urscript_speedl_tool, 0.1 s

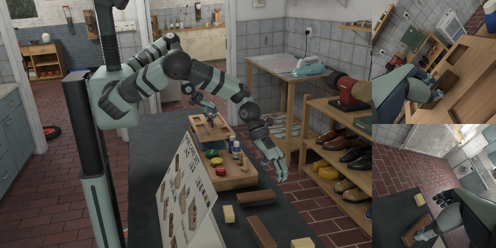R 234 530 816, 0 100 0, 48 0 -88, 76, tips 13 -5 105, 18 84 105, 3 84 105, -11 84 102. L 78 583 1420, 2 100 -2, -99 2 -11, 6, tips 13 -28 105, 18 -47 107, 3 -47 105, -10 -46 102. Base. Camera 728, -3 39 92, 100 8 0

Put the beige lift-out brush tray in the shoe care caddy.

speedl(in_tool([0.000, 0.000, 0.000, 0.00, 0.00, 0.00]), a=5) # right
rq_move(14) # right
set_thumb([0.000, 0.000, 0.000]) # right
set_index([0.000, 0.000, 0.000]) # right
set_middle([0.000, 0.000, 0.000]) # right
set_ring([0.000, 0.000, 0.000]) # right
speedl(in_tool([0.054, -0.004, 0.029, 0.00, 0.00, 0.00]), a=5) # left
rq_move(255) # left
set_thumb([0.000, 0.000, 0.000]) # left
set_index([0.000, 0.000, 0.000]) # left
set_middle([0.000, 0.000, 0.000]) # left
set_ring([0.000, 0.000, 0.000]) # left
set_base([0.000, 0.000, 0.00])
